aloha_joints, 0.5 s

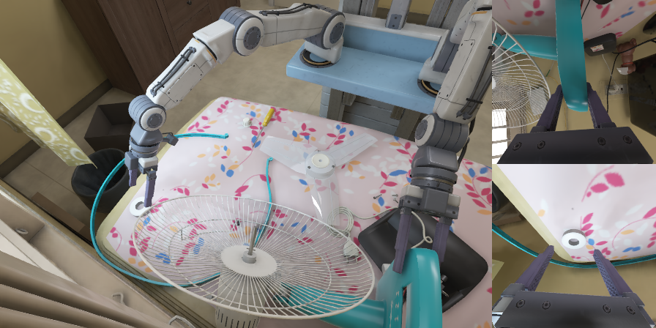R joints 19 62 48 0 41 0, 954 -413 784, 47 -15 -87, 32 95 0, 80. L joints 1 25 118 18 -31 -11, 872 229 907, 90 17 -41, -19 98 -1, 41. Torso joints 538. Camera 1110 114 1434, -45 -39 -80, -52 85 -12
[0.009, 0.444, 2.068, 0.318, -0.541, -0.192, 0.51, 0.328, 1.080, 0.840, 0.005, 0.709, -0.007, 1.00, 0.538]

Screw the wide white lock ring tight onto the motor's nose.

[-0.003, 0.450, 2.062, 0.379, -0.550, -0.240, 0.39, 0.329, 1.325, 0.466, 0.006, 0.857, -0.008, 1.00, 0.539]
